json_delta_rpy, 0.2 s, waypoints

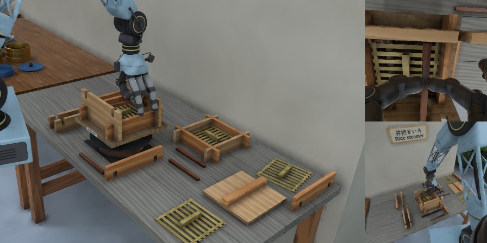R 554 160 214, 0 -4 -100, 27 -96 4, 5, tips 0 -16 158, 30 94 176, 0 12 160, -30 94 177. Base. Camera 79 -1117 847, 42 78 -46, 89 -44 6

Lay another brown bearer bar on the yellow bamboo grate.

{"arm": {"position": {"x": 0.2, "y": 0.2, "z": -13.5}, "rotation": {"roll": 0.0, "pitch": -0.1, "yaw": 0.0}, "grip": 0.00, "thumb": {"thumb_x": 0.0, "thumb_y": 3.8, "thumb_z": -2.2}, "index": {"index_x": 0.0, "index_y": -0.1, "index_z": 0.1}, "middle": {"middle_x": 0.0, "middle_y": -5.9, "middle_z": -3.0}, "ring": {"ring_x": 0.0, "ring_y": 0.7, "ring_z": -0.5}}}
